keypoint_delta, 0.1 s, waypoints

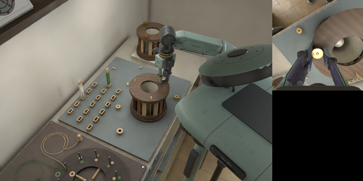R 133 857 916, 0 100 0, -82 0 -58, 24. Base. Camera 1916, 0 72 70, 100 0 0

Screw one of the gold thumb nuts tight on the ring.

R500499500498501478501501524 B500500500
